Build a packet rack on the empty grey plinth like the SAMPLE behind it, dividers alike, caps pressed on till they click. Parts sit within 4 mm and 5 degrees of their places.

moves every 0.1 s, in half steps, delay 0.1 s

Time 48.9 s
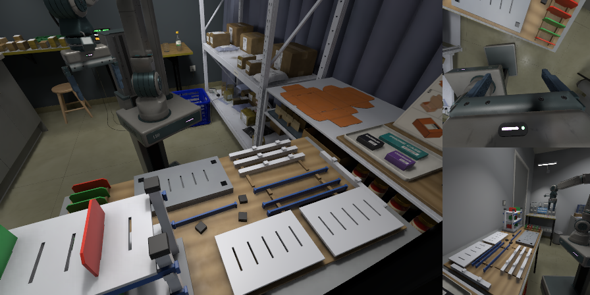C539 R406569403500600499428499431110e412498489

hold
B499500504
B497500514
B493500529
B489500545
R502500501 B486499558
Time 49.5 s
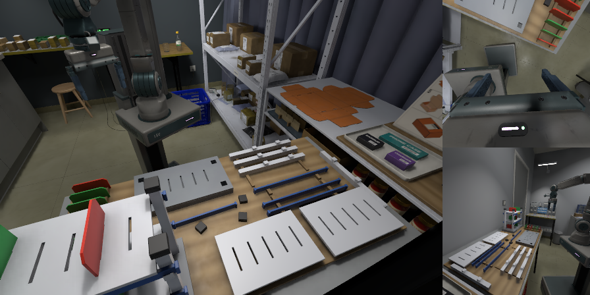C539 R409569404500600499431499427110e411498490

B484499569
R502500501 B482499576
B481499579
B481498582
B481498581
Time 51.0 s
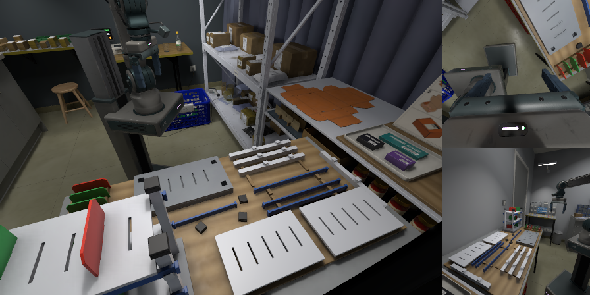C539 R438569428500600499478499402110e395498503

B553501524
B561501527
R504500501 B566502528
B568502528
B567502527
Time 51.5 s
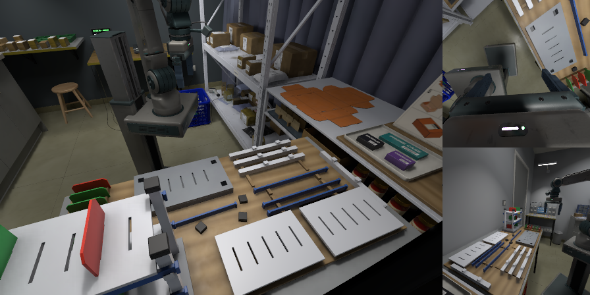C539 R477569427500600499487499401110e428498498

B562501524
B554501521
B544501518
R496500499 B531501514
B517500506
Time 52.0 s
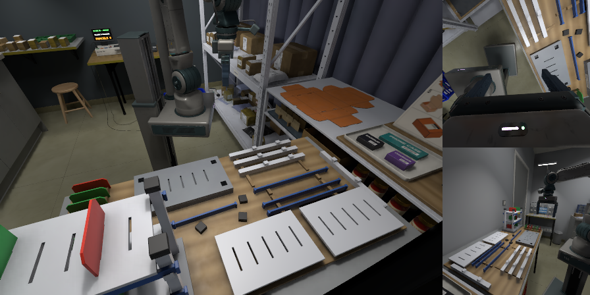C539 R506569429500600499494499400110e450498497

B506500499
B501500490
B502500480
B504500469
B506500459
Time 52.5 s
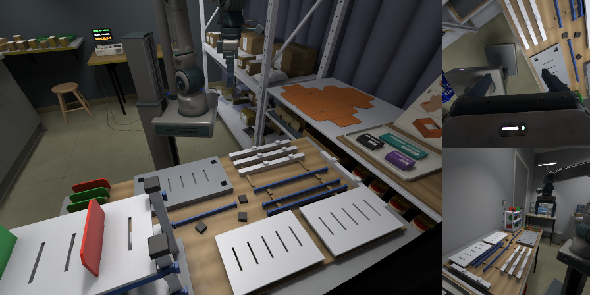C539 R507569427500600499492499400110e454498496

B508500451
R498500499 B509500443
B510500437
B510500430
B512499424
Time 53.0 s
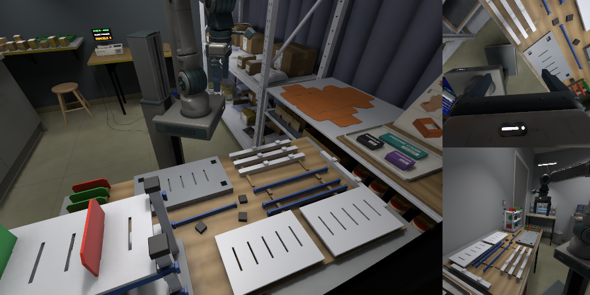C539 R498569417500600499474499404110e459498495

B512499418
B513499414
B513499412
B514499410
B514499410
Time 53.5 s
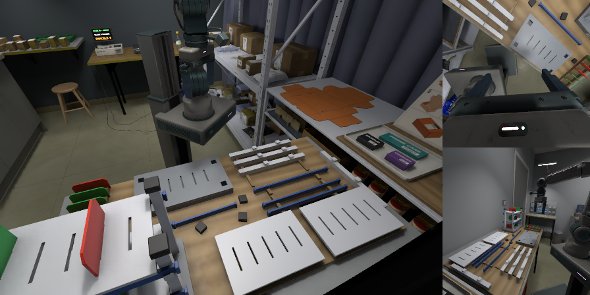C539 R481569404500600499447499415110e465498490

B514499411
R498500499 B513499414
B512499417
B512499421
B511499427
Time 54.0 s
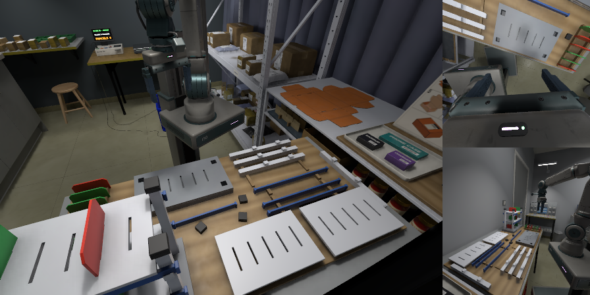C539 R460569397500600499424499435110e471498484

B510499434
B509499441
B508499449
R503500499 B506500459
B505500469
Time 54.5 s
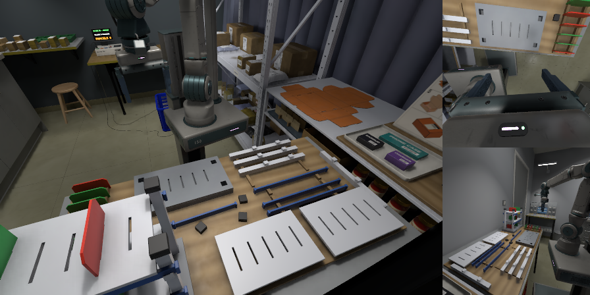C539 R444569396500600499412499452110e473498478

B503500478
B502500487
R502500501
hold
hold
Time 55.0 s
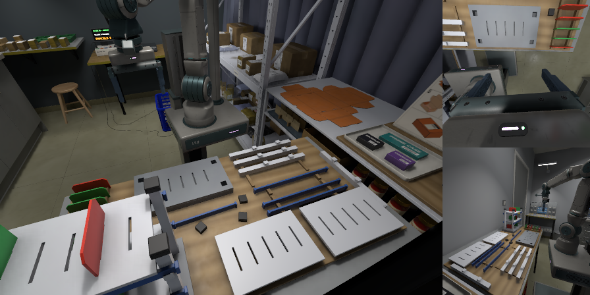C539 R441569396500600499410499457110e474498476

hold
hold
R490510491503508499500
R480520479503518499500
R466532462508532496500
R456538452508544494460
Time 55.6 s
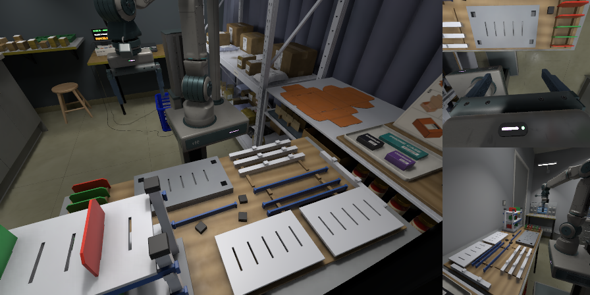C539 R438571393500600501407501464110e472497469

R449544444511558493460
R444544438511566491460
R441546435509570490460
R437550429507570490465
R434554424506570489500
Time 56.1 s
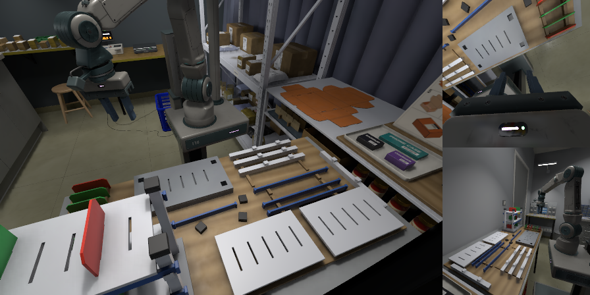C539 R425582378511599507402509517024e462501442

R431558419504570489500
R430560417502570486500
R433562415502570486500
R434564416501568484500
R443564421497566482500
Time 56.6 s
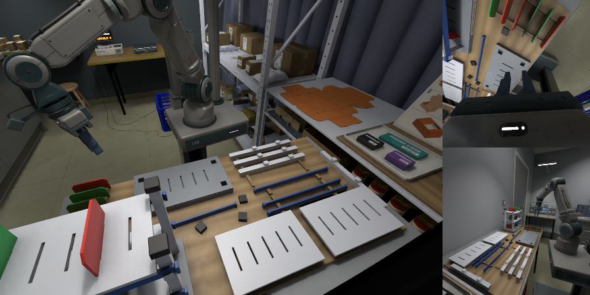C539 R408597358525597500431518570024e448515416

R457558438494556486500
R472550457495546488500
R488538479496530492500
R494528492497518497500
hold
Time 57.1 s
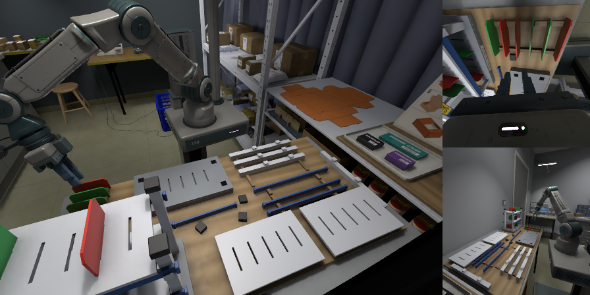C539 R400609346533593487465525590024e440523409

hold
R500500500500500500500
hold
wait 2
R493512508504500508500
R483528520508502515500
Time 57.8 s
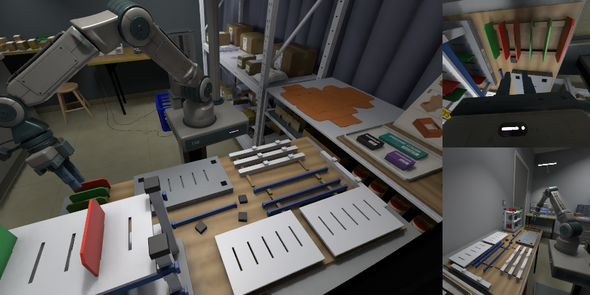C539 R399611346533593485468526591024e440523409

R473550533511502525500
R463562543515502532500
R457568549518504537500
R460566546518504535500
R473556533513502525500
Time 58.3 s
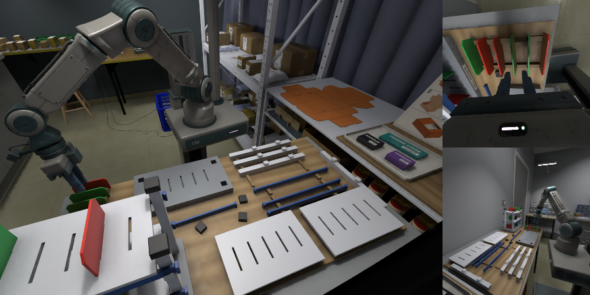C539 R391625355509600496466507594024e445524405

R484548518506500514500
R493546508
R499552504
R500546500502502501500
R500532500
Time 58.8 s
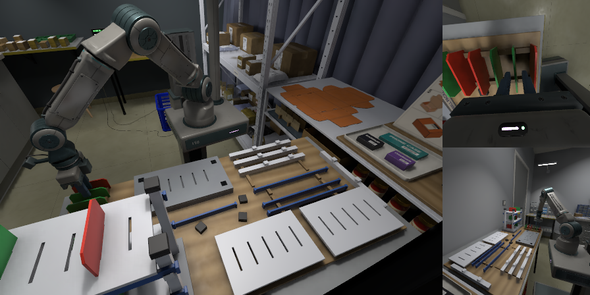C539 R388636359500600500466500594024e445528402

R500516500500500500500
hold
hold
hold
R502500501500500500476
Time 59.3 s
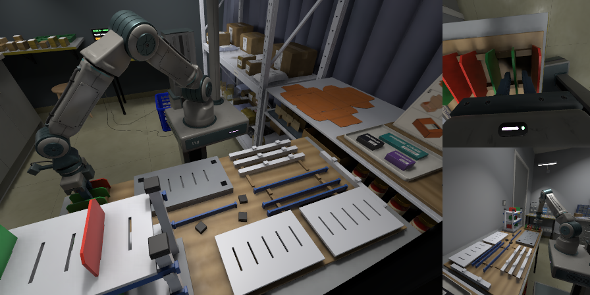C539 R388641359500600501467499594024e444530400

hold
hold
hold
hold
hold
R497482501
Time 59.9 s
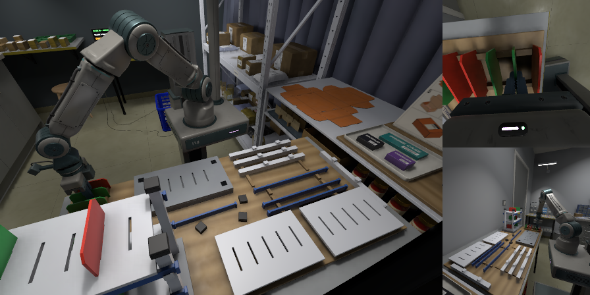C539 R388641358500600500467500594003e444530400

R500462500500498500500
R506436500500482500500
R520422502501464498500
R548418507501446498500
R577426514501436496500
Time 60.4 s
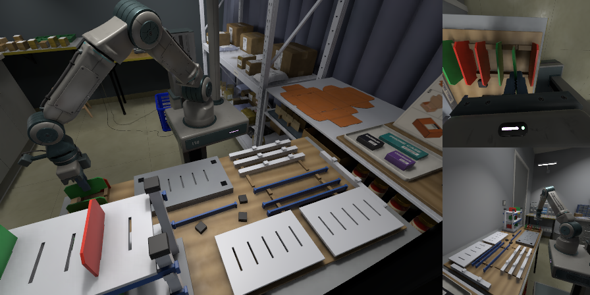C539 R392626359500600501448500585003e448521407

R605444521501430496500
R616462525501428496500
R624480525501426496500
R628490526501426496500
R628502526501428496500
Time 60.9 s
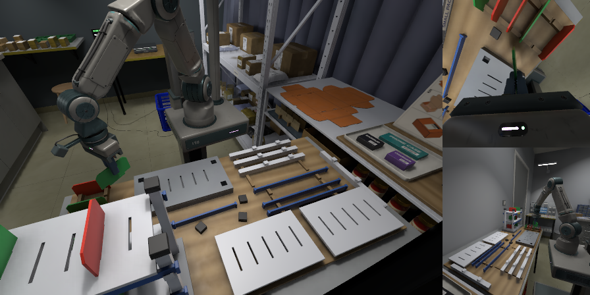C539 R421617365502600502407501538003e460508423

R626512526501430496500
R623526523501430496500
R613540520501432496500
R586550515501440496500
R553552511499454497500
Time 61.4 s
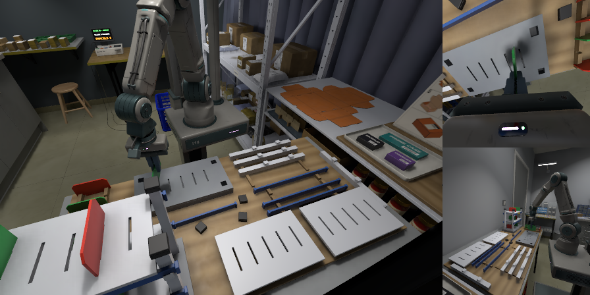C539 R448624370502600504401503484003e466505428

R523544505499472497500
R508534502
R500518500500498500500
hold
hold
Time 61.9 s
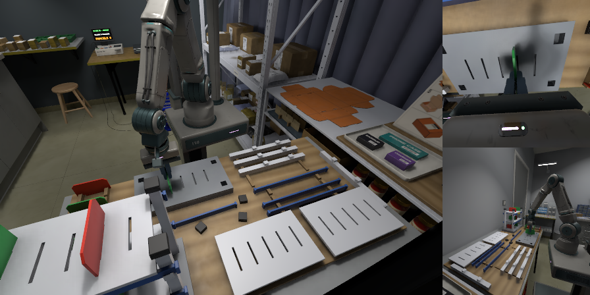C539 R452632371502600504406503467003e466507423

hold
R501500498
hold
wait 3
R498504499503498499500
R496506499
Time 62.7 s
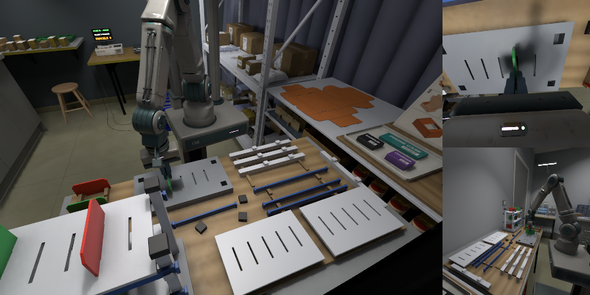C539 R452632371502600504406503467003e466507423

R496508499
R497508501
R499508502
hold
R500502500
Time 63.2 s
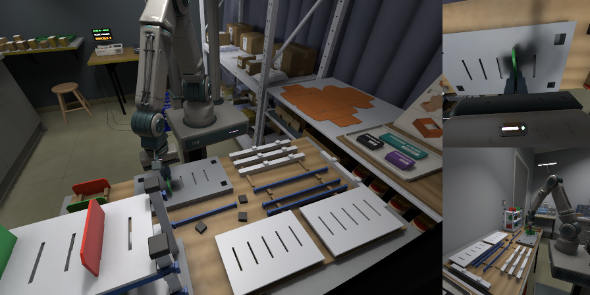C539 R452634371503600505406504467003e466508421

hold
R498502499
R497502497
R497504497
R497504497
R499502496
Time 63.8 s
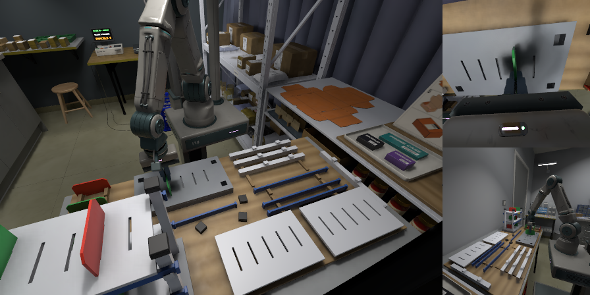C539 R451635371503600505406505467003e465509421

R499504497497500501500
R500506500494500504500
R501508503492500506500
R501506503492498506500
R501504503
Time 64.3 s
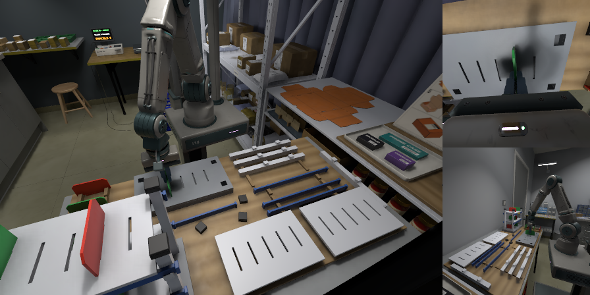C539 R452636371500600501406500467003e466508421

R499502502497500501500
R500502500
hold
hold
R502502501500500500521
hold
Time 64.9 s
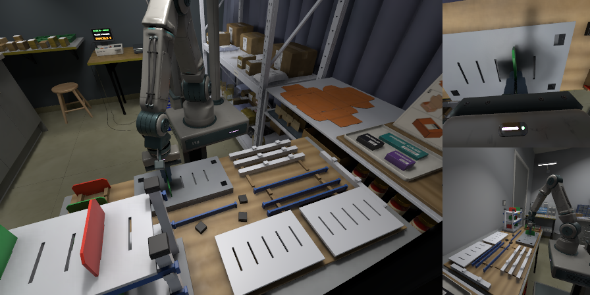C539 R452636371500600500406500467005e467508422

hold
hold
hold
hold
hold
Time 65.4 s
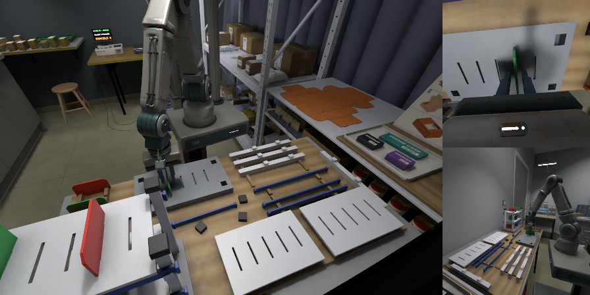C539 R452636371500600500406500467024e467508422

R500496500
R500480500
R499458497
R497432497500508500500
R492416491500520500500
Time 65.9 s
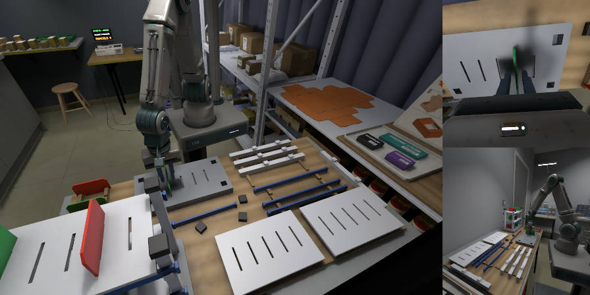C539 R452631371500600500406500467024e468505427

R474418477502538501500
R448432460501554503500
R419456438501566503500
R400474424501574503500
R389490414499576502500
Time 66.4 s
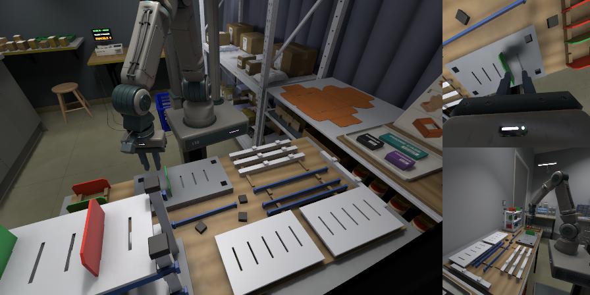C539 R440614362499600501400499508024e466506425

R388500412498576506500
R389510414496576505500
R393520415497578503500
R397532416496578501500
R404544421497574497500
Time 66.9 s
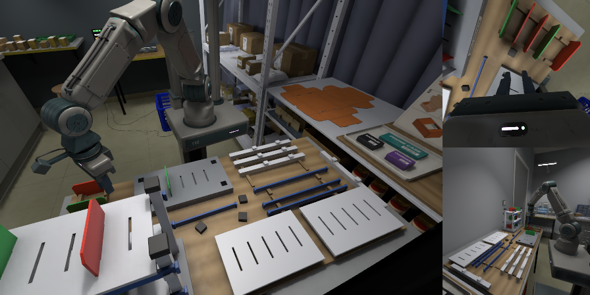C539 R415615342497600501423497564024e460518407

R425554438497566497500
R448558458497556497500
R476550478496536499500
R490538491497518501500
R499520497497506501500
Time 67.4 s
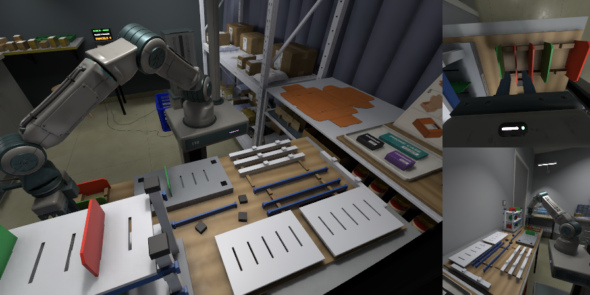C539 R398628328500600500466500594024e450538391

R502508501500502500500
hold
R500500500500500500500
hold
hold
hold
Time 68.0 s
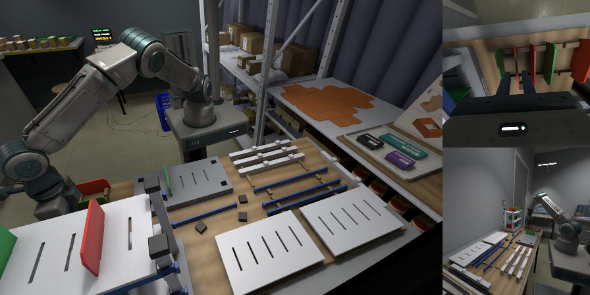C539 R398629328500600499468500595024e450538391

R501514503500498500500
R501528503
R499544504500498500500
R497550501
R499544502
R500528500
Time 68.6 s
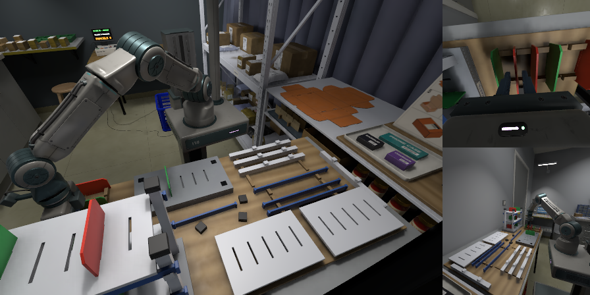C539 R398638328500600499467500594024e449542389

R500512500
hold
hold
R500500500500500500476
hold
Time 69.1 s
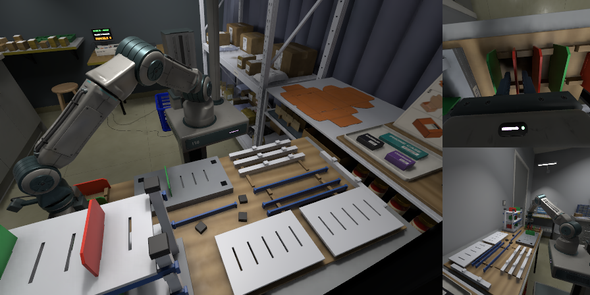C539 R398641328500600499467500594024e449542388

hold
hold
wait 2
R500480500
R504460501500496500500
R513438506500484500500
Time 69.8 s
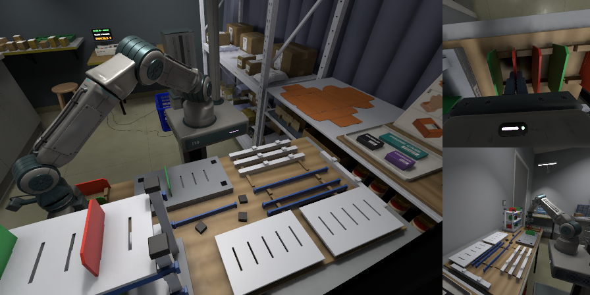C539 R398639328499600499467500594003e449542388

R531432516502468501500
R559432532504454501500
R588436547506446502500
R605446559506444502500
R611454565506444502500
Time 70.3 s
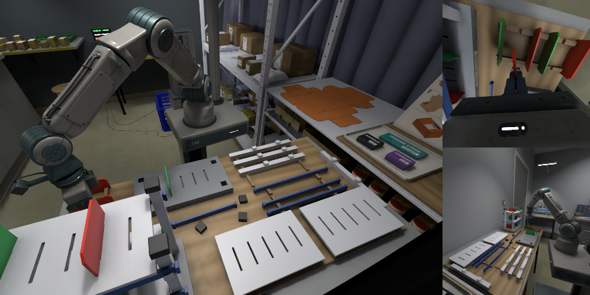C539 R414622337498600501434497575003e459524401

R615466568506444502500
R616472571503444503500
R615482573501446503500
R613486574501446503500
R613494574501448503500
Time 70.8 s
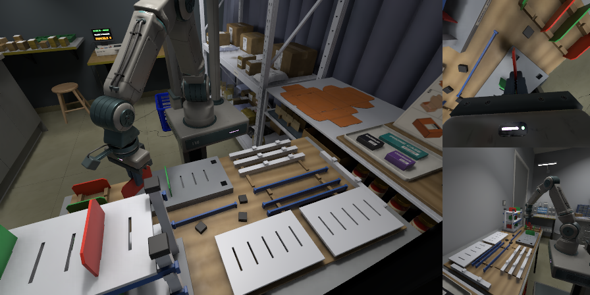C539 R443616355494600501407494535003e471508422

R613500574501448503500
R615510575502452501500
R613520574503454499500
R610532571503456497500
R605542567506458496500
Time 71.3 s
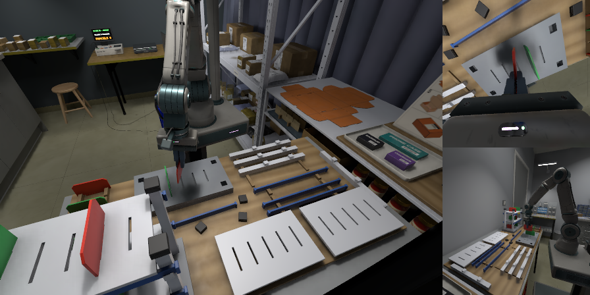C539 R468618372493600500400493498003e476502436

R584552554505458497500
R559558538505460497500
R531550520503472499500
R510536507
R500518500500498500500
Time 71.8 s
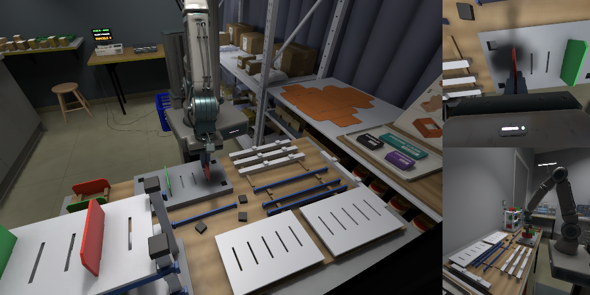C539 R484631382494600501406495467003e481503434

hold
hold
R500500500
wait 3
R500504500
R498506499500498500500
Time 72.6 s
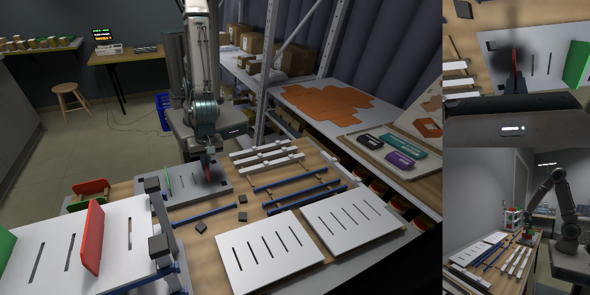C539 R484633382494600501406495467003e481504432

R497508501
R497506501
R499506502
R500504500
hold
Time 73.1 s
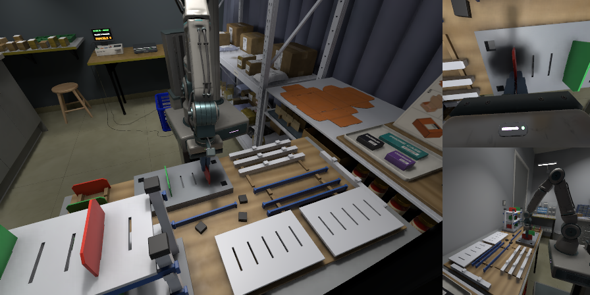C539 R484634382494600501406495466003e481504431

R502502501
hold
R504502499
R504502499
R504504499
R503504499
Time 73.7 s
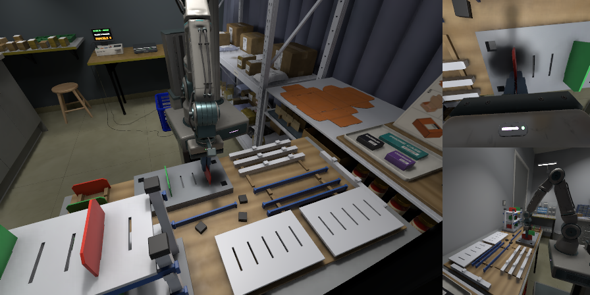C539 R485635382494600501406494466003e482504430

R501504498499500497500
R498506499498500493500
R496508501499500491500
R496508501499500491500
R497504501
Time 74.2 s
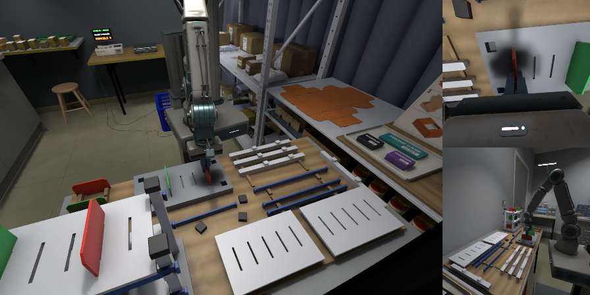C539 R484636382498600500406498467003e480505429

R499502502499500497500
hold
hold
R500502500500500500521
R498502499
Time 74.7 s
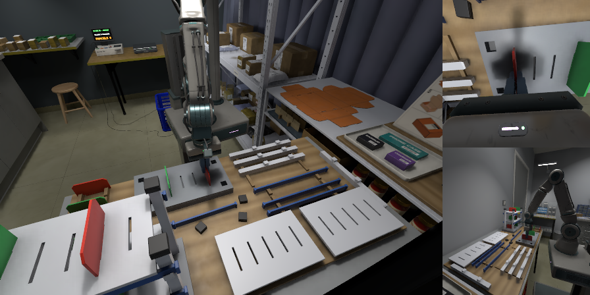C539 R484636382500600499406499466004e479505429

hold
hold
hold
hold
hold
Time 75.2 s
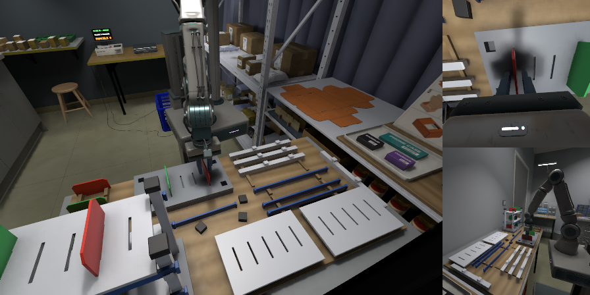C539 R484637382500600499406499466024e479505429

R500480500
R502458501
R503432503504494501500
R512420510510484503500
R533424523518472508500
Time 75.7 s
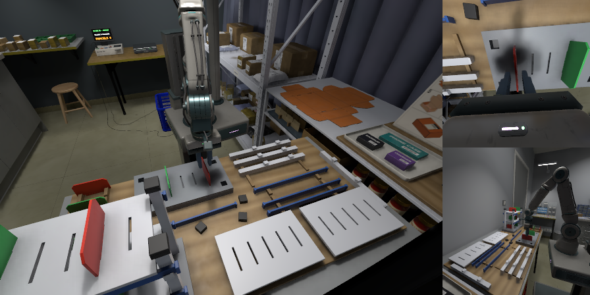C539 R485625382499600502407500462024e478501439

R557440539525460514506
R585464555529452522500
R603484566530448524500
R611498573528444526500
R609506573525442527500
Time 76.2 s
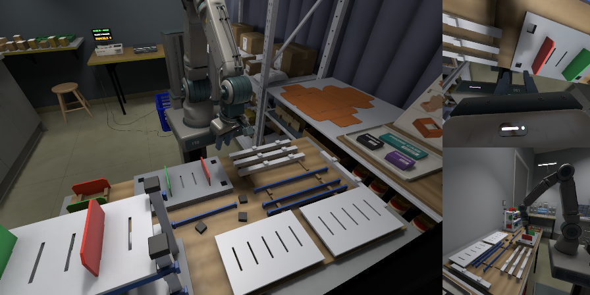C539 R503616394480596519427498432030e483501441

R609510573520438529500
R608512570517436531500
R608514568515438532500
R606518568511440533500
R607522566509444532500
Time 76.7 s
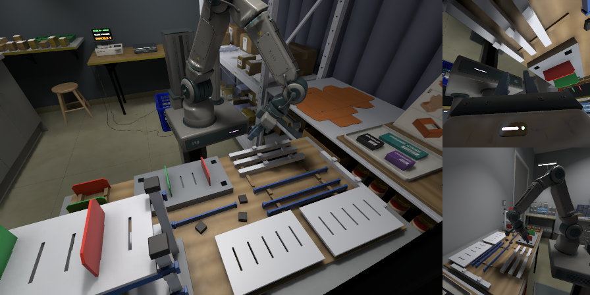C539 R533619413442581510478496403030e509511433

R607522566506448533500
R608526562504452535500
R603534558500454534500
R584544546497456530500e610596523
R559550532495462528500
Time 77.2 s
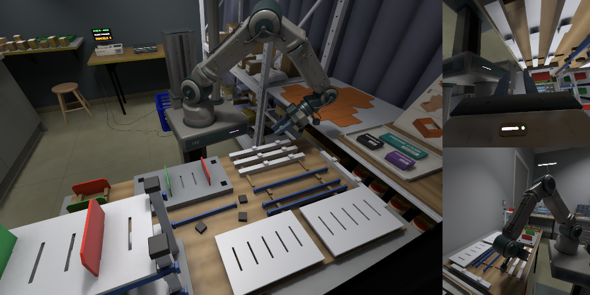C539 R557625428424563485517498402030e535527434

R531546514496474520500
R511536504497486510500
R499518497499494502500
hold
R501500498
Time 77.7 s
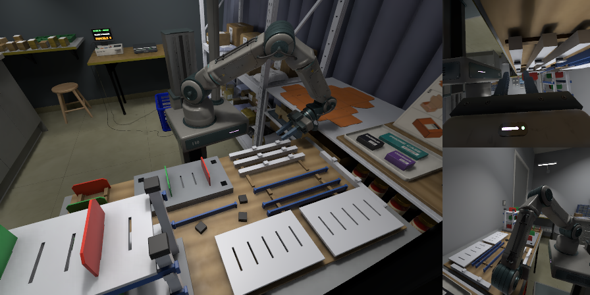C539 R563634430420553471534499406030e549542438

hold
hold
hold
R501512498
R502526494
R502540494
